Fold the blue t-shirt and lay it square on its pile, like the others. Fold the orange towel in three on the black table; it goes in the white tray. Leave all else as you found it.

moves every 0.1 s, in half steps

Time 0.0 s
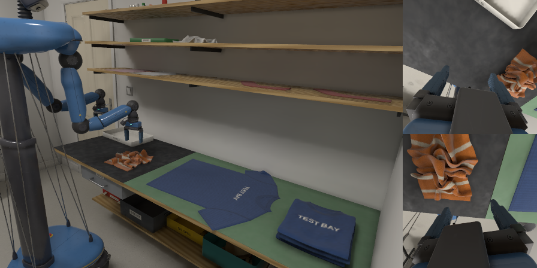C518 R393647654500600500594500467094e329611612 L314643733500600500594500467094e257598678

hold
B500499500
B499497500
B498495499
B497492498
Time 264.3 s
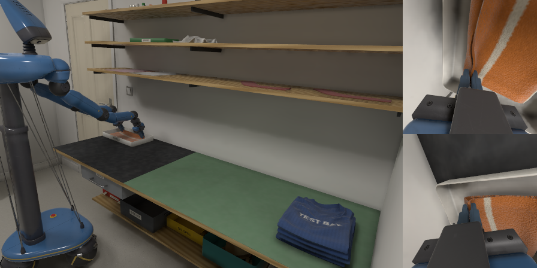C518 R378686793524591532444541428007e324616706 L321686837525591532444540428007e253614762

hold
hold
hold
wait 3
R501502502500500500504 L501502502500500500503
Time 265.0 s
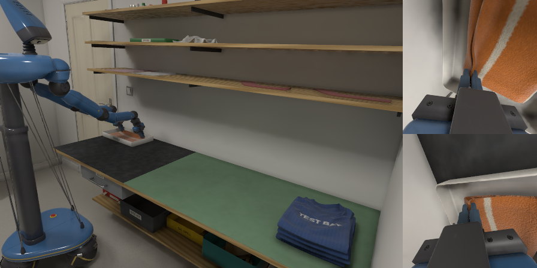C518 R378686793524591532444541428007e324616706 L321686837525592532444540428007e253614762

R502502506500500500515 L501504502500500500514
R505500507 L502502504502500499500
R505498507501500497525 L502498506502500499517
R504498505 L505496507
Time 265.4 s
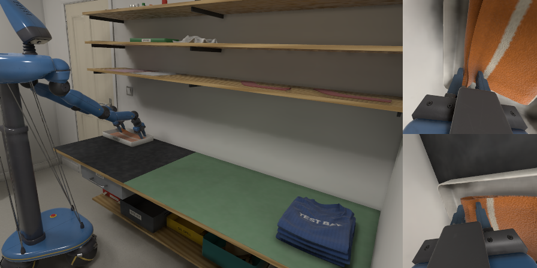C518 R379687794525591533444541428031e325614708 L322687838525591532444541428032e253613762

R504496505 L505494507502500499500
R505494507502500499500 L505494507
R505494507 L507496506
R504496505502500499500 L507494506501500497500
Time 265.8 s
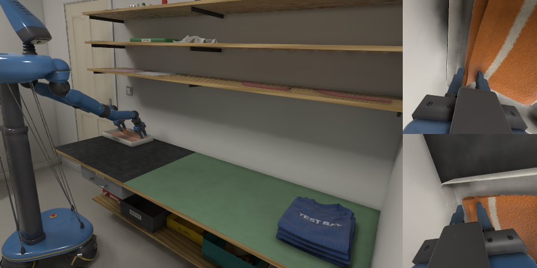C518 R380685796526591533444542428032e326611709 L323685839526591533444542428032e255609764

R504494505 L503496503
R503494503502500499500 L502496504502500499500
R504494505503500497500 L502492506504500498500
R504494505 L504492505
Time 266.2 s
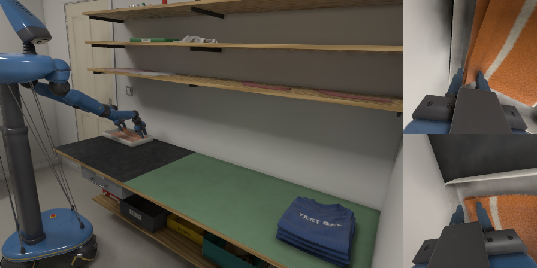C518 R381685797527590535445544429032e326611709 L324685840527590535445544429032e255609764

R505490507502500499500 L505492507501500497500
R506488508504500498500 L508488508503500497500
R506486508503500497504 L506486508504500498503
R505484507 L505482507
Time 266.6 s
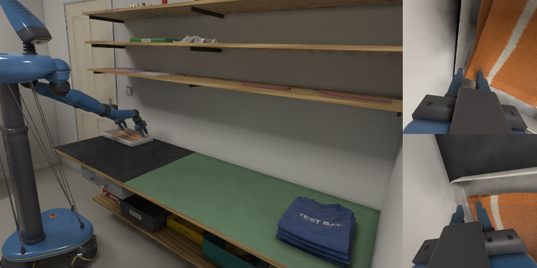C518 R382682799528589536446546430032e326610710 L325682842528589536445546430032e256608765

R504482505502500499507 L504480505501500497506
R501480502502500499500 L503480501
R499476498502500499510 L497478499502500499506
R496472495 L496472495
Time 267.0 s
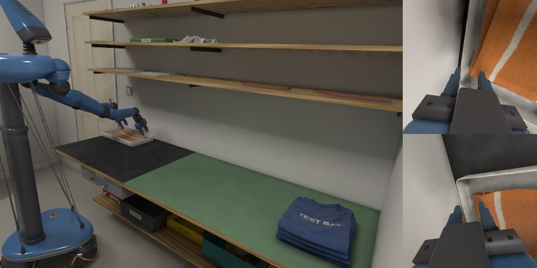C518 R382678799529588537446547430042e326612709 L325678843529588537446547430042e254611764

R495470493502500499505 L495470493502500499505
R494468492 L495468493
R493468490501500497505 L493468490502500499505
R490466487 L489466485502500499500
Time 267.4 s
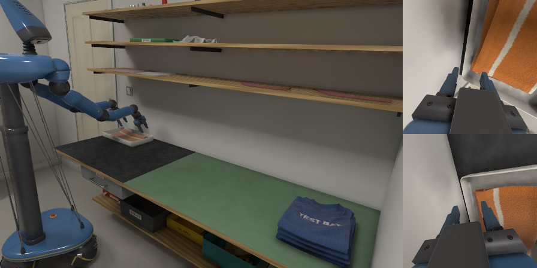C518 R381670797530587538447549431052e324617705 L324670840530587538446549431052e252617760

R482464479502500499505 L482464479501500497505
R473460468504500498500 L475462467503500497500
R466460456503500497505 L467460458504500498505
R461462449 L462460451504500498500
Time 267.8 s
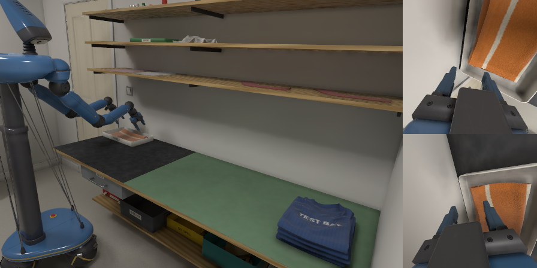C518 R375661789531586540447551432062e319627698 L318661833531586540447551432062e246627754

R460462447502500499500 L461462449
R460466447504500498500 L461466449502500499500
R463472455 L463472455502500499500
R477484473 L477484473
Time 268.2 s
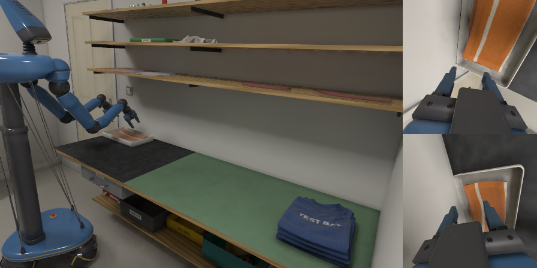C518 R366654778532585542448553433062e313636689 L310654822532585542448553433062e239635746

R494494492 L492496492500500500500
hold
hold
hold
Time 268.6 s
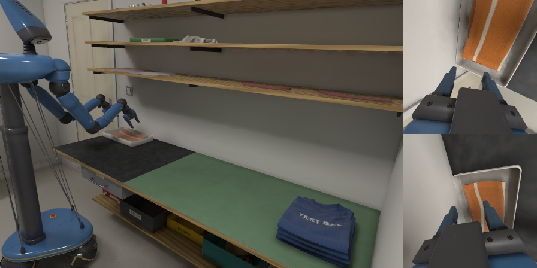C518 R366654778532585542448553433062e312636689 L309654822532585542448553433062e239636745

hold
L499496498
R497498499
hold
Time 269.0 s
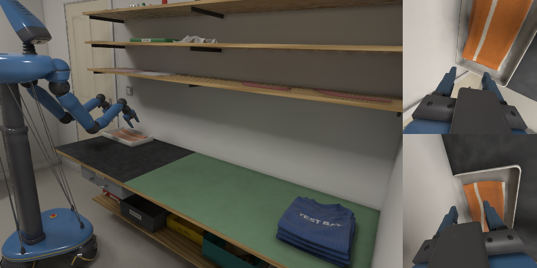C518 R366654778532585542448553433062e312636689 L309654822532585542448553433062e239636745

hold
hold
hold
R485488480503500497500 L485488480501500497500
R470478461505500496500 L471476462505500496500
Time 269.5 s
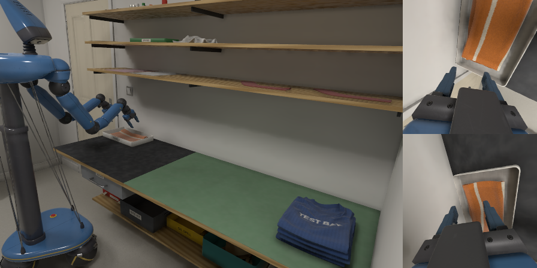C518 R365653776533584542448554433062e311637687 L308653820533585542448553433062e238637744

R463474455505500496500 L463474453505500496500
R463472455505500496500 L463474453505500496500
R465476454505500496500 L466476456505500496500
R466478456505502496500 L467478458506500498500
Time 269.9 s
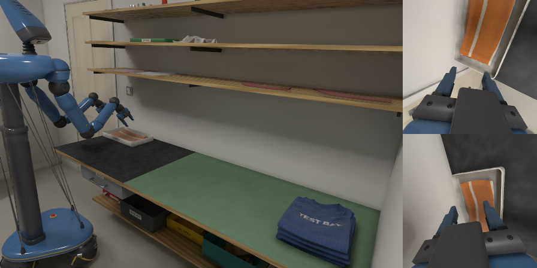C518 R357647766535581546450558435062e306643679 L300647810536581546450558436062e231643737

R467480458505502496500 L466480456506500498500
R466480456506500498500 L466482456505500496500
R465480454506500498500 L463482455505500496500
R463482455505500496500 L463482453505500496500
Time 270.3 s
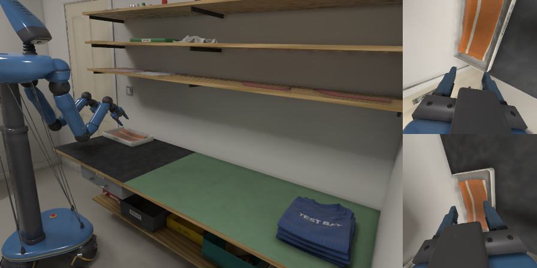C518 R349643756538578549451562439062e301647671 L292643800538578549452562438062e224647729

R463484455503500497500 L465484454505500496500
R463486455503500497500 L465486454503500497500
R465488454505500496500 L463488455504500498500
R467490458505500496500 L467490458506500498500
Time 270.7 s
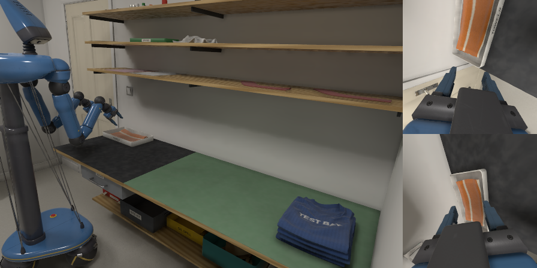C518 R342640747540576551453565440062e295650661 L285640791540576551454565440062e217650721

R480494474 L480494474
hold
R501502502 L501502502
hold
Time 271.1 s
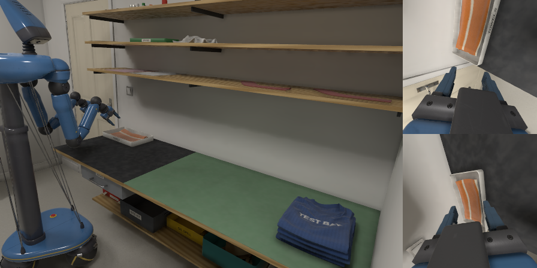C518 R338639742541574553454567441062e293651658 L282639786541574553454567442062e214651718

hold
hold
hold
hold
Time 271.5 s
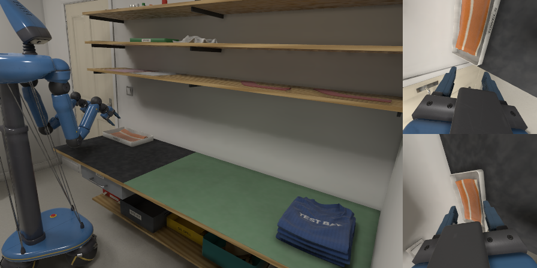C518 R338639742541575553454567441062e293651658 L282639786541574553454567441062e214651718

hold
hold
hold
hold
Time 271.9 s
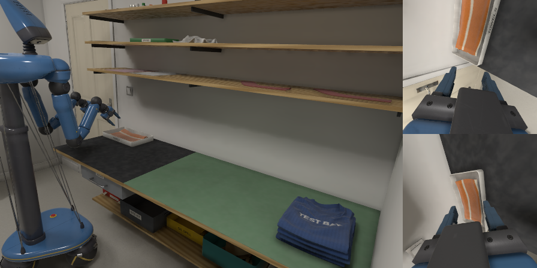C518 R338639742541575553454567441062e293651658 L282639786541574553454567441062e214651718

hold
hold
hold
hold
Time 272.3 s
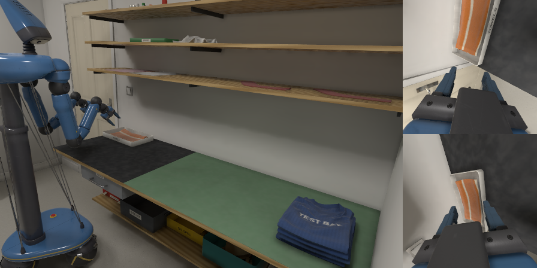C518 R338639742541575553454567441062e293651658 L282639786541574553454567441062e214651718

hold
hold
hold
hold
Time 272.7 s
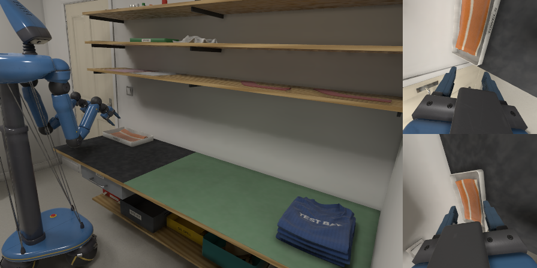C518 R338639742541575553454567441062e293651658 L282639786541574553454567441062e214651718

done
